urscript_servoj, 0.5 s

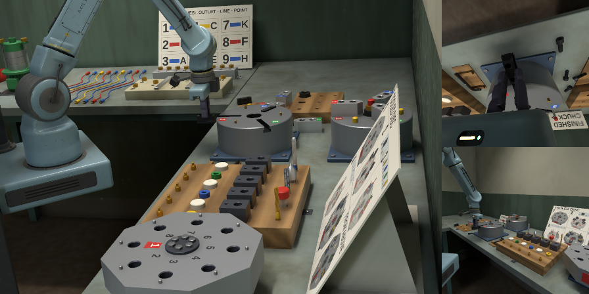R joints -12 32 -26 120 16 38 -3, 486 -59 104, 1 1 -100, 63 77 1, 13. Torso joints 514. Base. Camera -166 -1643 622, 37 86 -35, 90 -43 -9
servoj([-0.2096, 0.5521, -0.4512, 2.1009, 0.2759, 0.6660, -0.0500])
rq_move(208)
set_torso([0.514])
set_base([0.000, 0.000, 0.0000])

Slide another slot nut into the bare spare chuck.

servoj([-0.2027, 0.5659, -0.4561, 2.0649, 0.2548, 0.7036, -0.0535])
rq_move(255)
set_base([0.000, 0.000, -0.0004])
